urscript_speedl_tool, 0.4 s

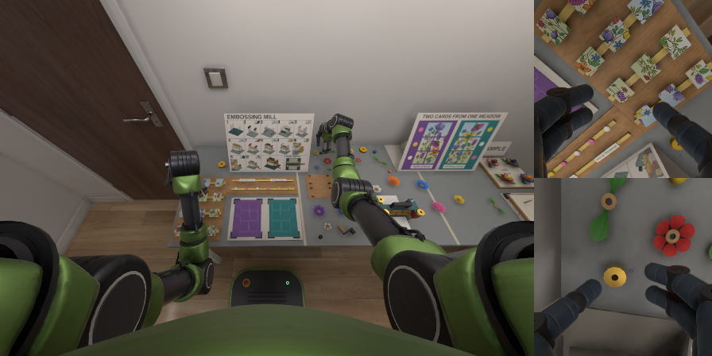R 295 738 667, 0 100 0, 26 0 -96, 39, tips 0 -28 146, 12 28 147, -12 28 147. L -280 627 358, 0 100 0, -66 0 75, 53, tips 0 36 145, 12 -34 146, -12 -35 146. Base. Head 0 57. Camera 800, 0 84 54, 100 0 0

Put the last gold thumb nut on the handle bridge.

speedl(in_tool([-0.019, -0.024, 0.018, 0.00, 0.00, 0.00]), a=5) # right
rq_move(177) # right
set_thumb([0.000, 0.000, 0.000]) # right
set_index([0.000, 0.000, 0.000]) # right
set_middle([0.000, 0.000, 0.000]) # right
speedl(in_tool([0.000, 0.000, 0.000, 0.00, 0.00, 0.00]), a=5) # left
rq_move(147) # left
set_thumb([0.000, 0.000, 0.000]) # left
set_index([0.000, 0.000, 0.000]) # left
set_middle([0.000, 0.000, 0.000]) # left
set_base([0.000, 0.000, 0.000])
set_head([0.00, 0.00])
